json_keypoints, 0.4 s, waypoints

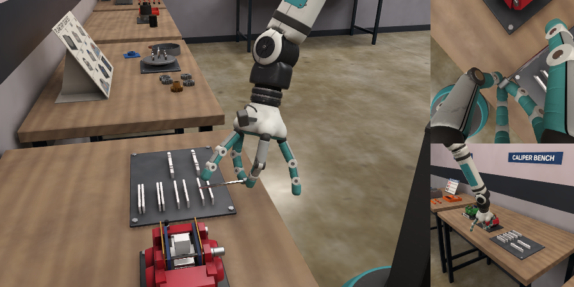R 563 -351 87, 40 5 -91, -63 -71 -31, 8, tips 0 -13 146, 91 -30 145, 6 10 146, -7 9 146, -90 -29 145. Base. Camera 1119 2 499, -70 -55 -45, -61 79 -1
{"arm": {"points": [514.9, -356.4, 196.5, 572.3, -340.9, 91.2, 554.5, -360.8, 82.4], "thumb": [0.0, -13.0, 146.1], "index": [90.8, -29.6, 144.7], "middle": [6.2, 10.1, 145.7], "ring": [-6.6, 9.1, 146.1], "little": [-89.7, -28.8, 144.7]}, "base": [0.0, 0.0, 0.000]}

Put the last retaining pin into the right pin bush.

{"arm": {"points": [571.4, -280.1, 195.0, 631.8, -261.3, 92.6, 619.7, -275.2, 84.8], "thumb": [0.0, 6.2, 133.3], "index": [90.5, -29.4, 144.9], "middle": [-1.8, -4.9, 135.7], "ring": [1.4, -4.9, 136.1], "little": [-88.7, -28.8, 144.7]}, "base": [0.1, 0.0, 0.000]}
